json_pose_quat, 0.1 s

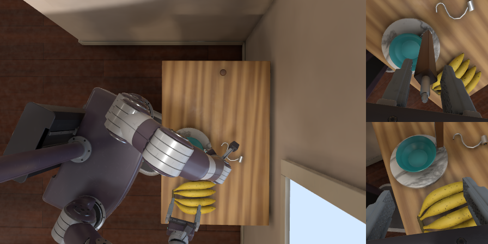R 367 -52 1032, -14 67 -73, 98 19 -2, 94. L 373 158 1085, -1 1 -100, 86 -50 -2, 40. Base. Camera 245 255 2172, -2 -2 -100, 90 43 -3
{"right": {"position": [0.367, -0.052, 1.032], "rotation": [0.287, -0.595, -0.716, -0.228], "gripper": 0.094}, "left": {"position": [0.373, 0.158, 1.085], "rotation": [0.007, -0.867, -0.498, 0.004], "gripper": 0.040}, "base": [0.000, 0.000, 0.000]}

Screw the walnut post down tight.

{"right": {"rotation": [0.287, -0.595, -0.716, -0.227]}, "left": {"position": [0.373, 0.158, 1.084], "rotation": [0.008, -0.738, -0.675, 0.006]}}
